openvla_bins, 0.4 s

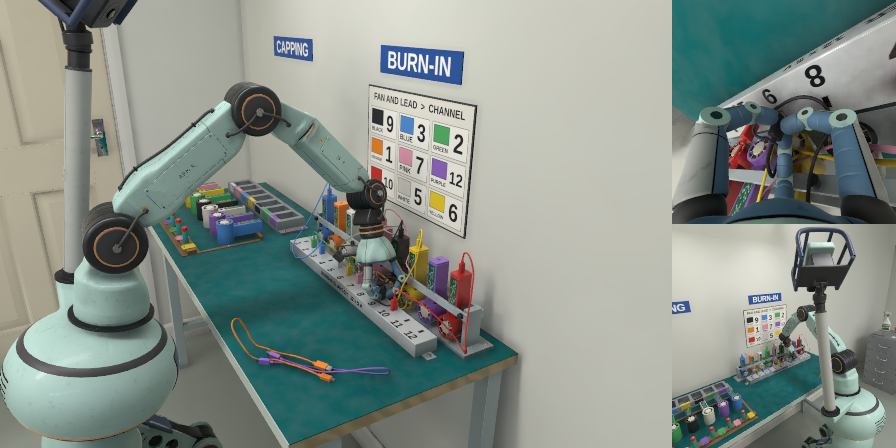R 111 178 1302, 15 99 8, 57 -15 81, 8, tips 0 -16 134, 4 3 126, -12 8 134. Base. Camera 683, -1 -93 -37

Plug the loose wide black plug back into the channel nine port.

128 128 128 128 128 128 49 128 117 133 140 135 134 114 135 135 128 128 128
